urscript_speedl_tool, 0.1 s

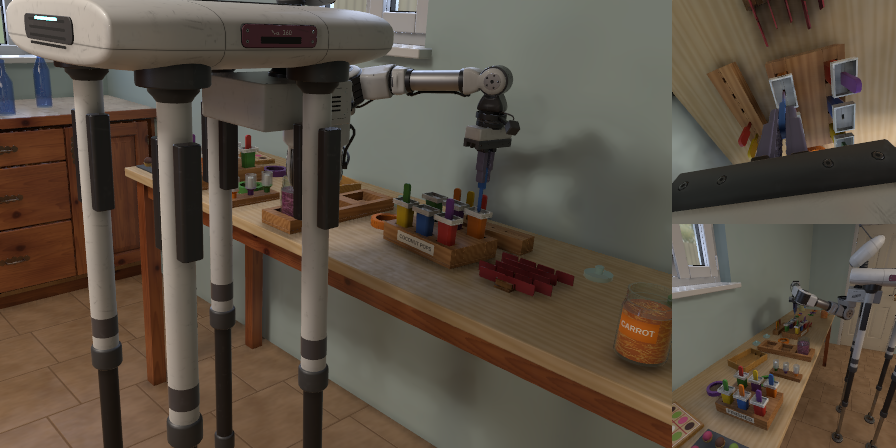R 362 351 1475, -1 100 0, -82 -1 -57, 6. Base. Camera 1407, 1 31 95, 100 -4 0

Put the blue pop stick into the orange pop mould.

speedl(in_tool([0.002, 0.004, 0.023, 0.00, 0.00, 0.00]), a=5)
rq_move(254)
set_base([0.000, 0.000, 0.00])
